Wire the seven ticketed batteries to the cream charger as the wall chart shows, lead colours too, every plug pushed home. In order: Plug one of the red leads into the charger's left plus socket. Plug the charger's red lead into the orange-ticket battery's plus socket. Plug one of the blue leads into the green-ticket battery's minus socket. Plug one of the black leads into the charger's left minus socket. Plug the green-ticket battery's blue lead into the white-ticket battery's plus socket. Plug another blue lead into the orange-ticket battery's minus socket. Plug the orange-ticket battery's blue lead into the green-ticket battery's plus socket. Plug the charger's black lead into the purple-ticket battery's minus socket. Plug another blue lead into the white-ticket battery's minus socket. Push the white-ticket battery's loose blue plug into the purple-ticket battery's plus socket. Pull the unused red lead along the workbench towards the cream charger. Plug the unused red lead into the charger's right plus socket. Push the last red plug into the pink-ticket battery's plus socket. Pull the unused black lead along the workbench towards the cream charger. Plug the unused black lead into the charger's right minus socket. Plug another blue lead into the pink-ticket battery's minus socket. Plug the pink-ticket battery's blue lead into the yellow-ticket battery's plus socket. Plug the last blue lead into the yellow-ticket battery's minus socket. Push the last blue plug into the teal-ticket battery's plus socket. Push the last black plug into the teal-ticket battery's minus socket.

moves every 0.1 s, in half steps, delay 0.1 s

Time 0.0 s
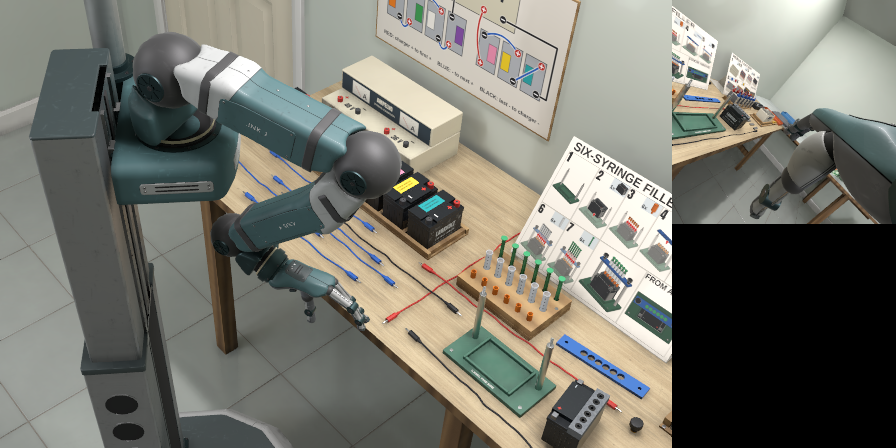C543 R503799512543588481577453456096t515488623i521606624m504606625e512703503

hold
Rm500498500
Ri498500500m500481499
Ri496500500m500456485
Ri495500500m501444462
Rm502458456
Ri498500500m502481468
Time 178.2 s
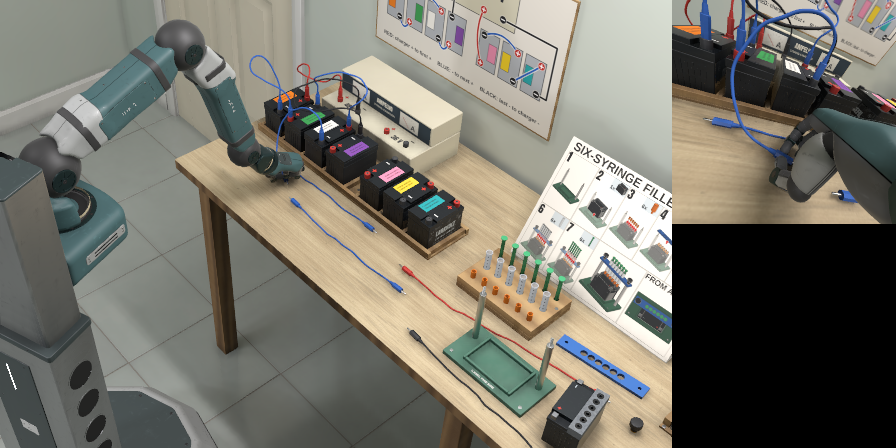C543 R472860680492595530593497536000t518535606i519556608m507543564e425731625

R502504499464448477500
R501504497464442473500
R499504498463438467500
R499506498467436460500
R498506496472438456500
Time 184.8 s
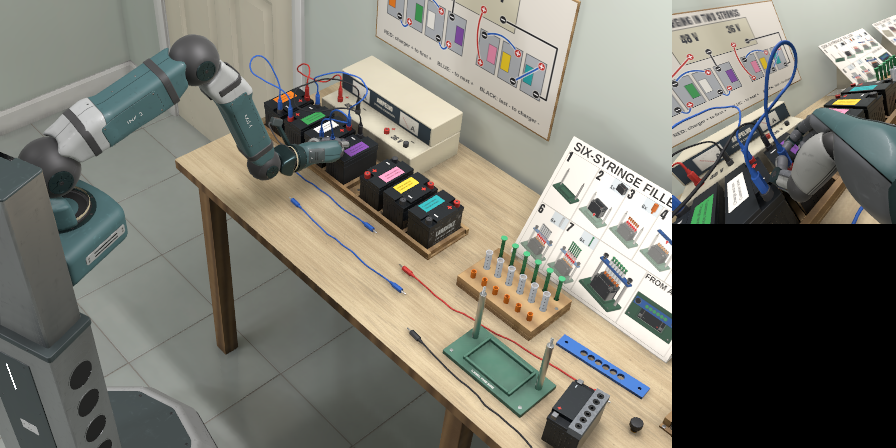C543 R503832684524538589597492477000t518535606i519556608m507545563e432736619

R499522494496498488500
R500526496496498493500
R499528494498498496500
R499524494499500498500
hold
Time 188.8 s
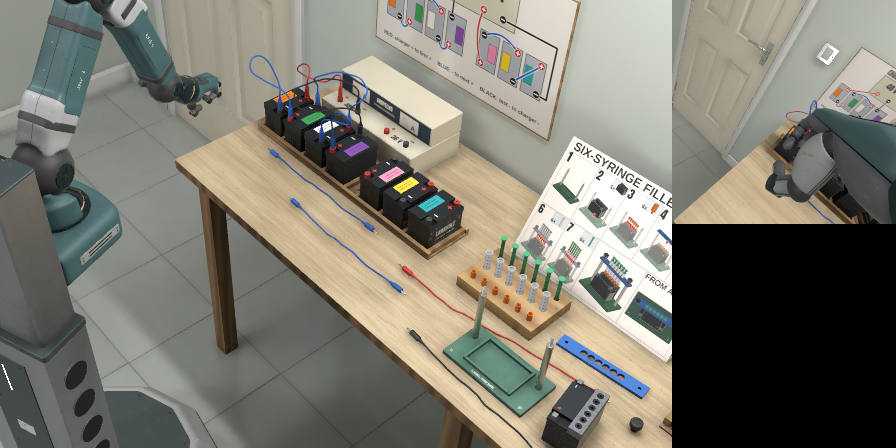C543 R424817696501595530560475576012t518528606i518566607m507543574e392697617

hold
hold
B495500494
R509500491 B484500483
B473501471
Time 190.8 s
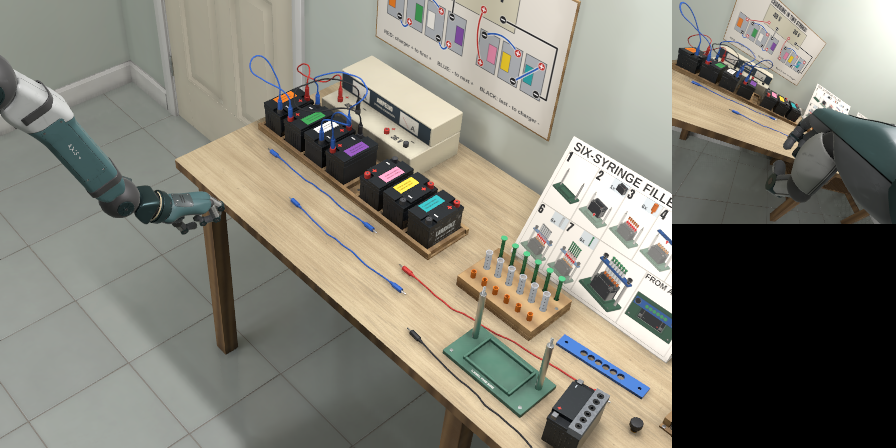C543 R435817590517595525591475532012t518528606i518566607m507543574e366697540

B518500485
B528500477
R516504479 B536499469
B544499463
B551498460
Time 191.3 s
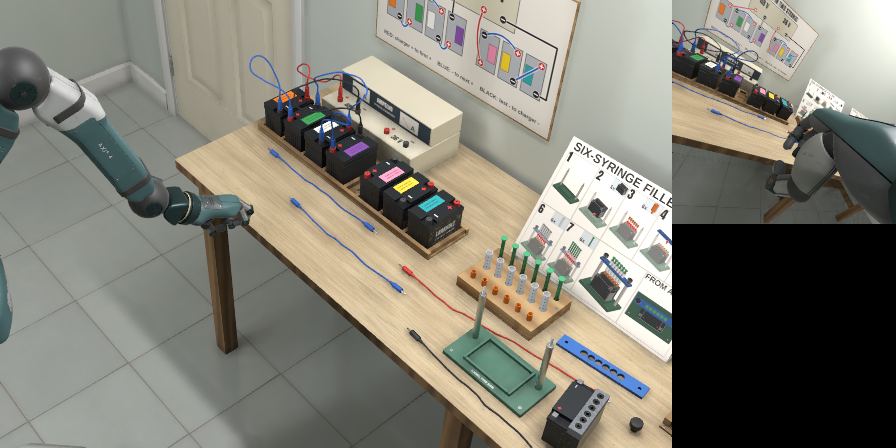C543 R453817587519595524593475526012t518528606i518566607m507543574e378697542

B557498457
B561497454
R509502478 B565497450
B567497450
R506502477 B568497450
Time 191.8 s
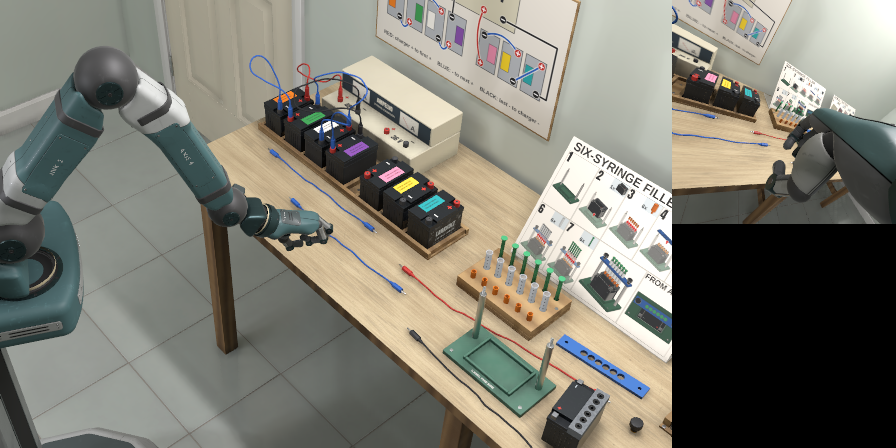C543 R495817575523595520596475509012t518528606i518566607m507543574e412697543

B567497449
B566497450
B562497453
B558497457
B552497462
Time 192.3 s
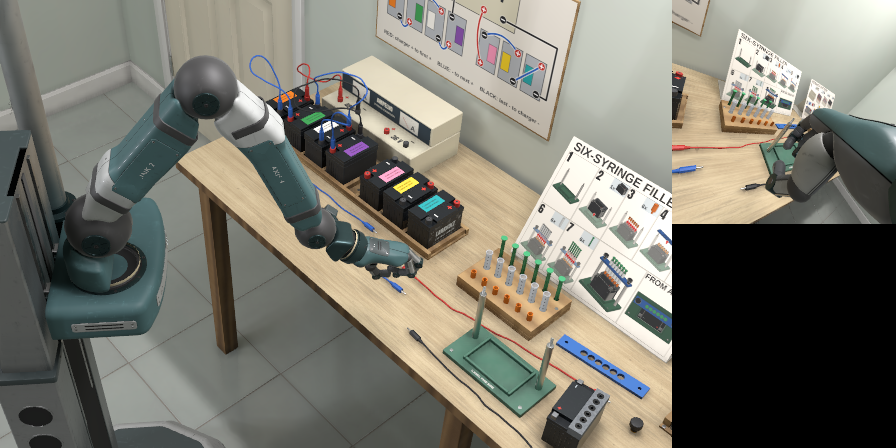C543 R537817553526595515596475491012t518528606i518566607m507543574e450697537

B545498467
B538498474
B530499480
R490496494 B521499486
R487494506 B512499492
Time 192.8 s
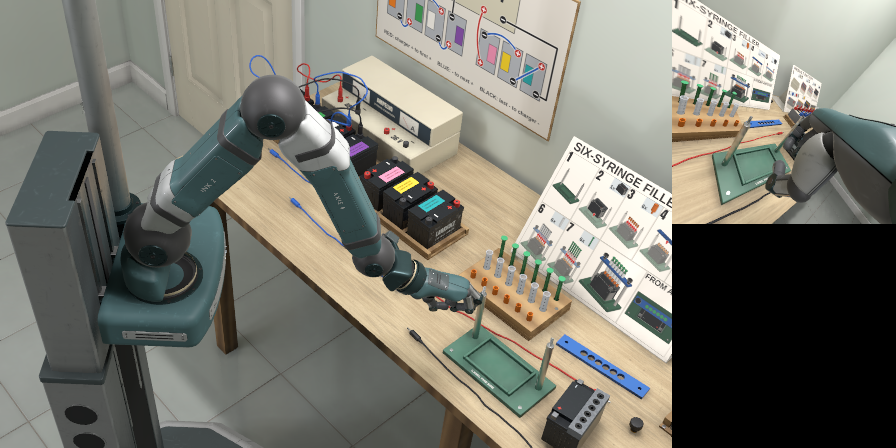C543 R561818533527595513595476481012t518528606i518566607m507543574e474697530

hold
hold
hold
hold
hold
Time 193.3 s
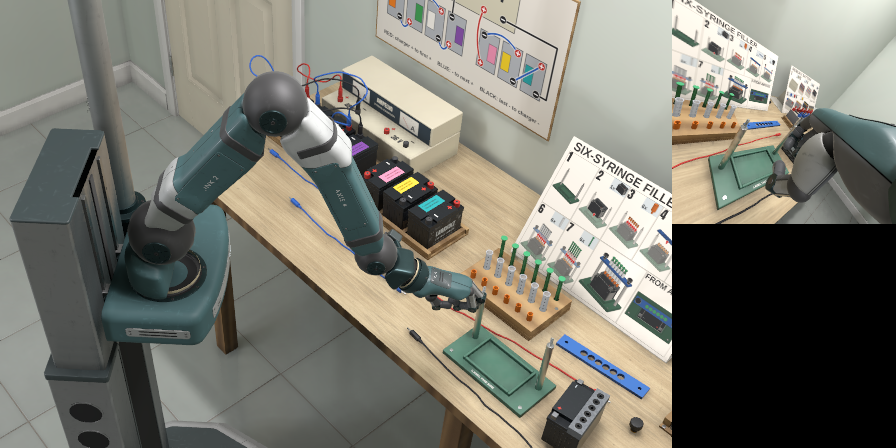C543 R562817534528595513595475480012t518528606i518566607m507543574e476697529

hold
hold
hold
R500502482
hold
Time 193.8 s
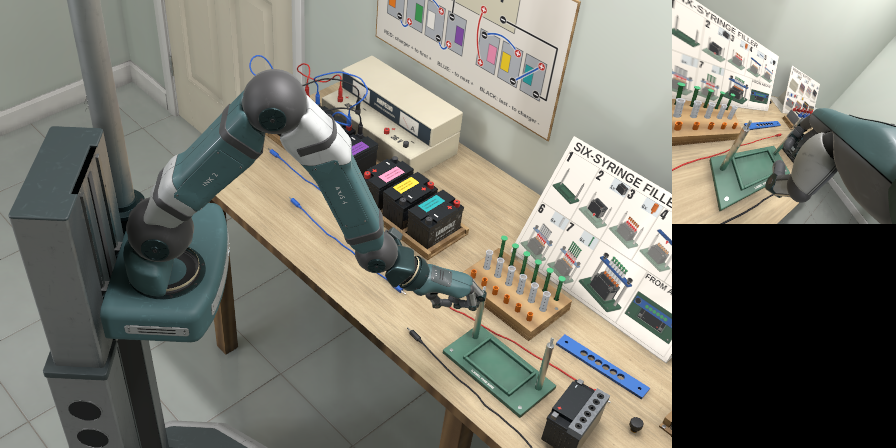C543 R562817535528595512595475480012t518528606i518566607m507543574e477697529

R496506491500496500500
R490516512496488502500
R485528538492478506500
R480538563487470509500
R475542581484462508500
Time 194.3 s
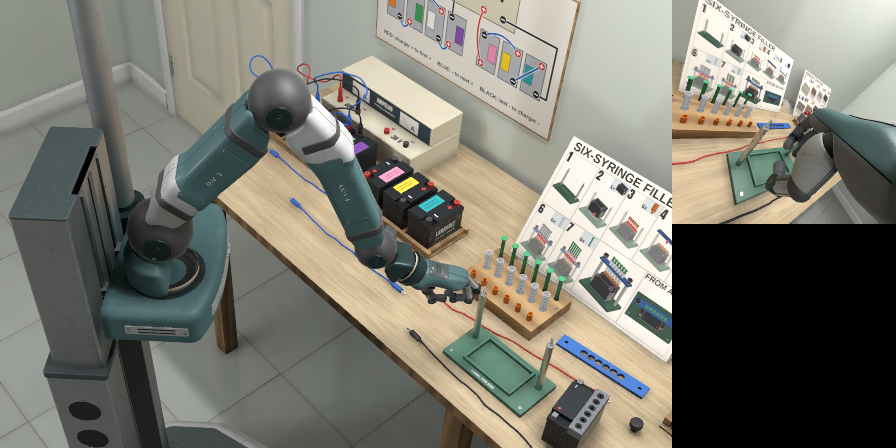C543 R560821544523597510597477492012t518528606i518566607m507543574e479699532

R473546594484460508500
R473546598484460508500
R474546600484458508500
R474548605483458506500
R474548605485458505500
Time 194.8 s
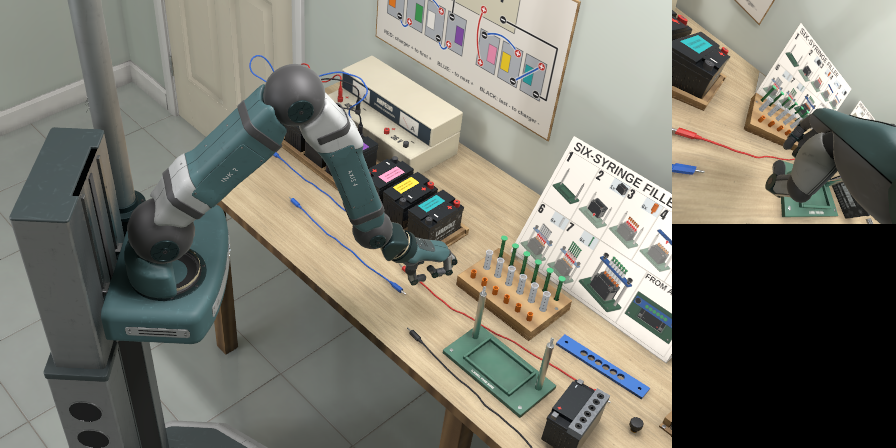C543 R553834571514599500594487532012t518528606i518566607m507543574e483704545

R474552597485460505500
R478558582487464504500
R487560555490472503500
R498556519496484502500
R501540497
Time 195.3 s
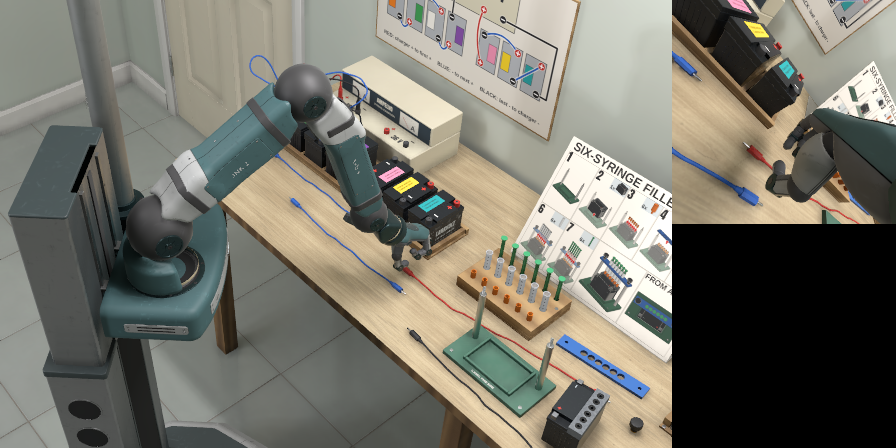C543 R546849595512599489579497561012t518528606i518566607m507543574e487715561

R503520487501498502500
hold
R505500484
hold
R505508488502498499500t500501500i500499500
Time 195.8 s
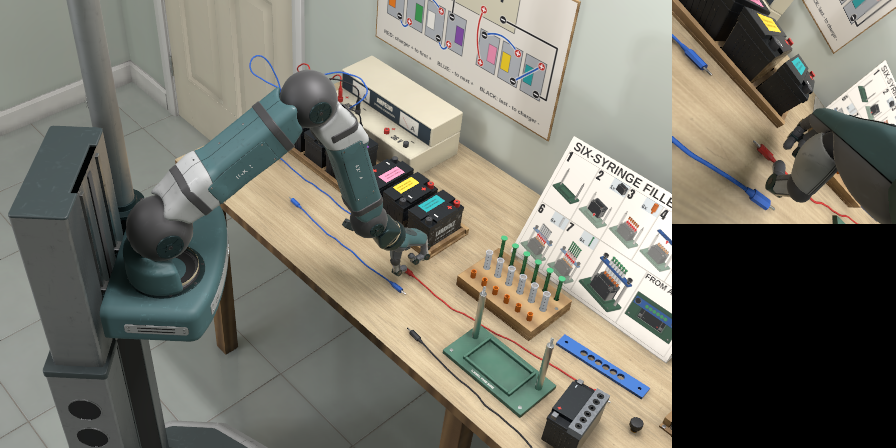C543 R546853596512599489579497561012t518528606i518566607m507543574e489719563

R504526496t500505498i501496498m500500499
R504538498502498499500t500502499i500498499m499500500
R504538496502498499500t500506498i501495498m500500498
R506528490t500499501i500500501m500500501
R506512486t500503499i500497499m500500499
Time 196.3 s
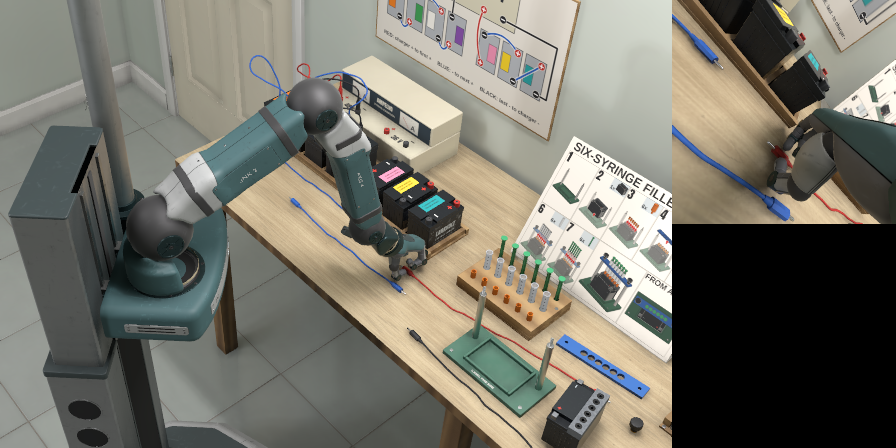C543 R545861598513599490578496563005t518532605i518562606m506543573e492725565

Rt499498502i499502502m500500502
Rt500502501i500497501
Rt500503501
R505504484i500496501
Rt500503501i500496501
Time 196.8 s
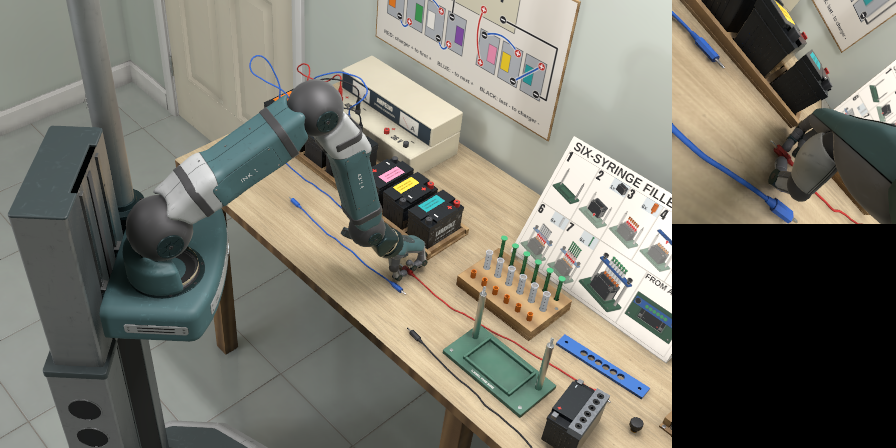C543 R545861598513599490578496563002t518534606i518560607m506543574e492726566

Rt500500499i500499500
Rt501506496i502493496m500501498
Rt502513492i503488492m500500497
Rt502515491i503486491m500500497
Ri501487492m500500497
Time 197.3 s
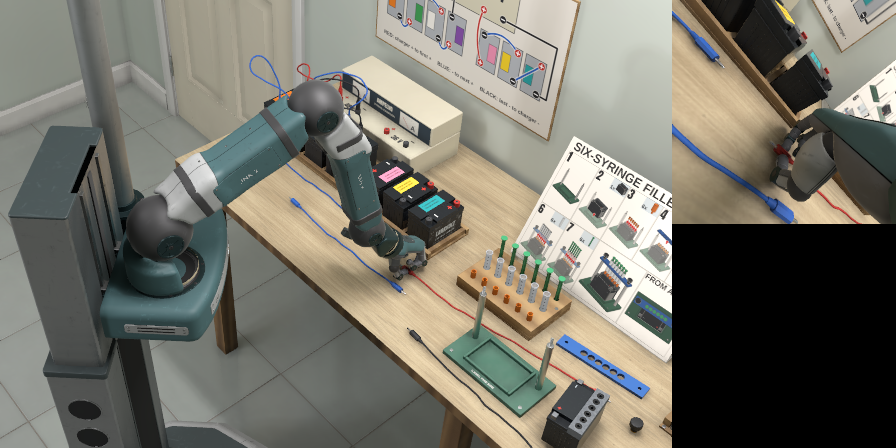C543 R545861598513599490578496563000t518537604i521557606m506543572e492726566

Rt502514493i500485492m500500497
Rm500500497
Rm500500497
hold
Rm500500497
hold
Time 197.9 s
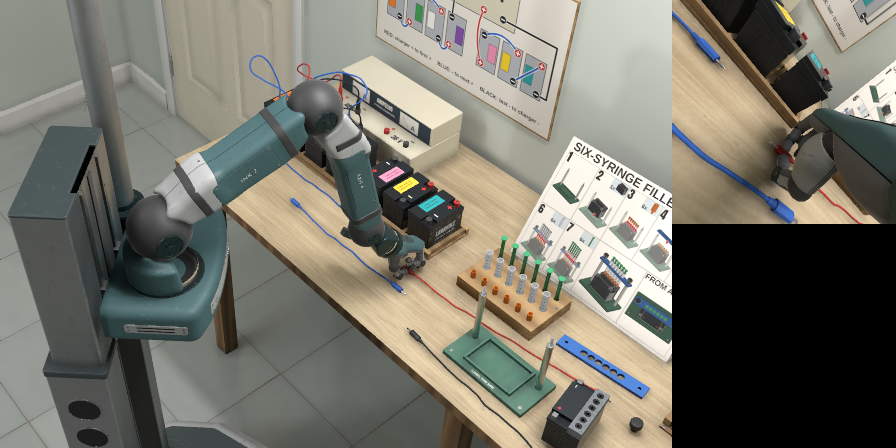C543 R545861599513599490578496563000t517537604i519557607m506543567e492726566

Rt503514493m500500497
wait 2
R506476481i502485491m500501499
R506446481502500499500
R507412483t503510495i502488493m500501499
R501394488t502506497i501492495m500501498
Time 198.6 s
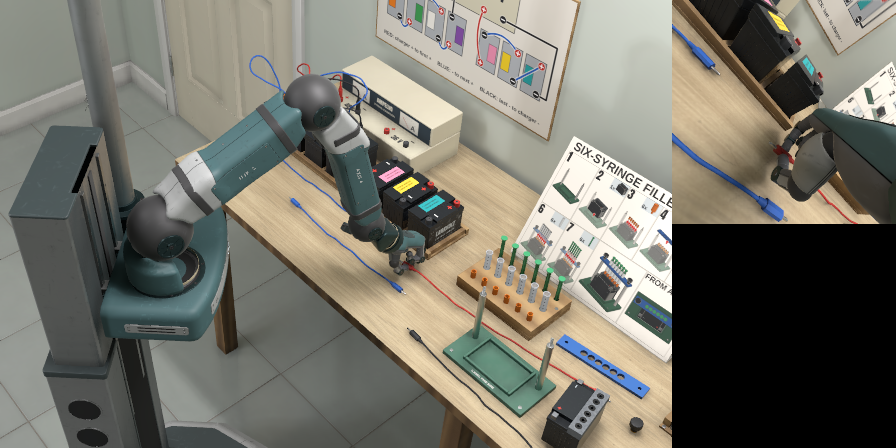C543 R545855598513599491578495562000t517537605i520557607m506544563e490721564

R479398508504496503500t502505498i501493496m500501499
R454418529504492504500t501508497i502491495
R432454547505488506500t501510495i502490493
R418488560506486508500t501512494i502488492
R415508567506484508500t502513493i503487491
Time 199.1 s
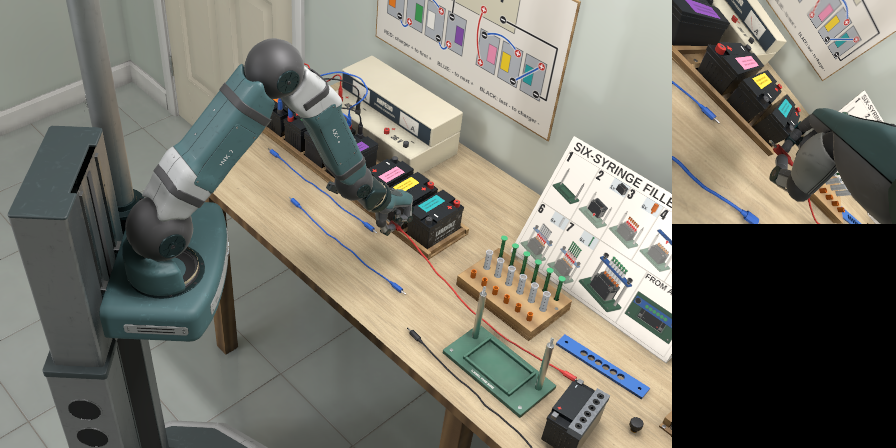C543 R534832607512599494575495566000t518536605i519557607m506545562e474703562

R413516568506482508500t502515492i501485490
R412520570506482508500
R413522572506482508500
R412524575505480506500
R412524575504478504500
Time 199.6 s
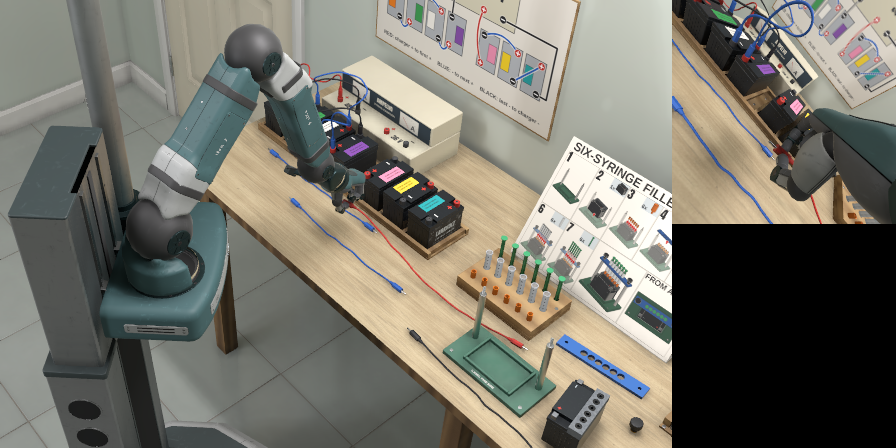C543 R509836628506600500564497577000t518537605i520557607m506545562e465703573

R411526577503478505500
R412528579503478505500
R412530579502476504500
R413532581503474501500
R413532581503476501500
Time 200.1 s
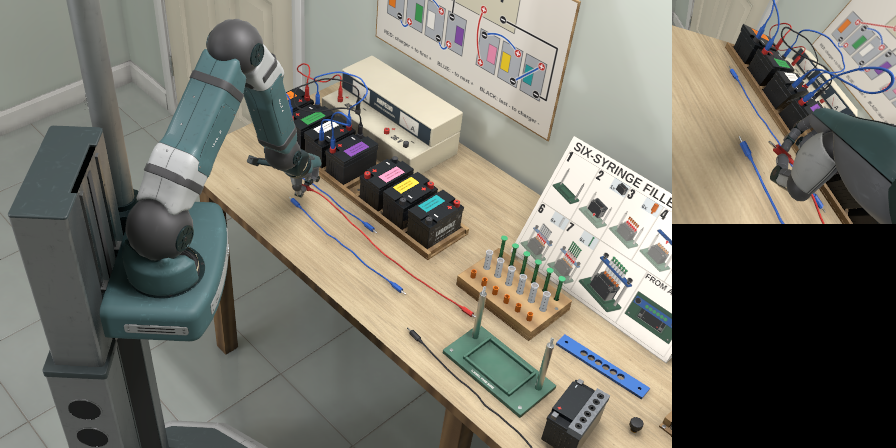C543 R484843650502600502547498588000t518537605i520557607m506545562e456709587

R416534579501478502500
R433546562501482502500
R451558544503486501500
R473558522
R491548504t503514493
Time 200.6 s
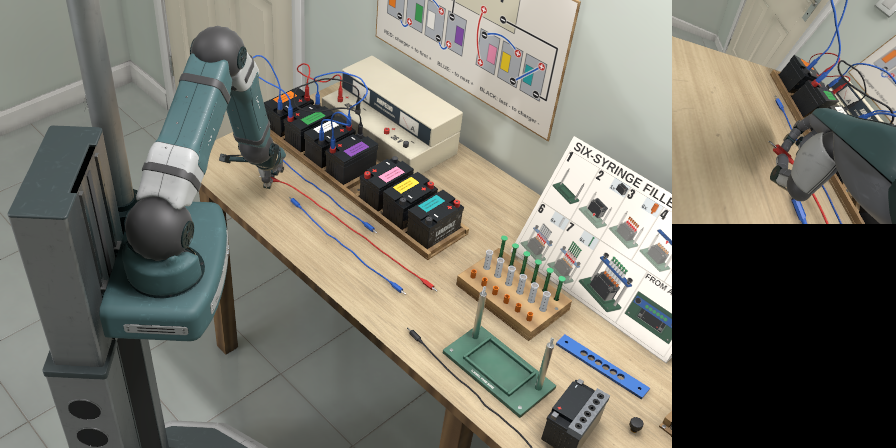C543 R464854668501600502529498596000t518537605i520557607m506545562e447721600

R501526497t503512494i502486491
R503508496t502508497i501490494
Rt502504499i501493496
hold
Rt501505498
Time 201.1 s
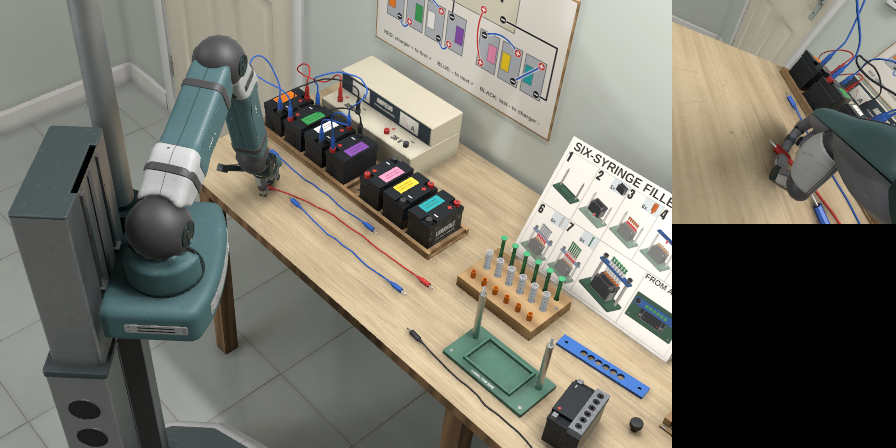C543 R462861669501600503529497596000t519536606i520557607m506545562e447727603

hold
R505502497
R507502501
R506500504
R505500502
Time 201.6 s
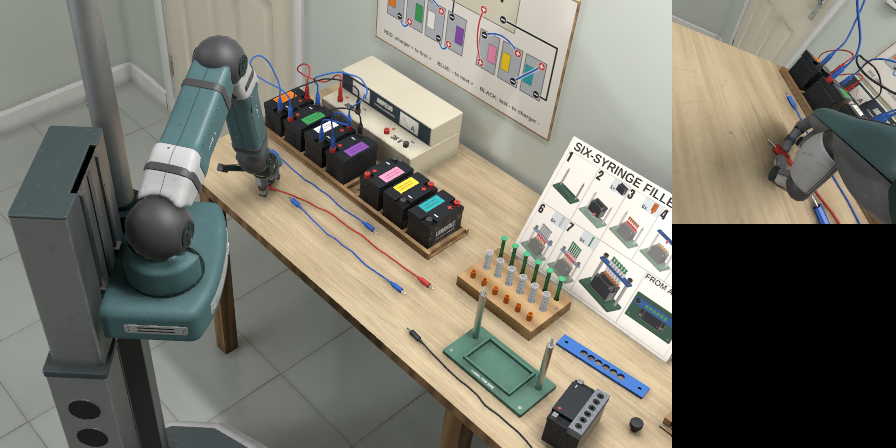C543 R463861670501600503529497596000t520536606i520557607m506545562e447727603

hold
hold
Rt500505498i500495497
Rt500502499i500498499
Rt500499500i500501500
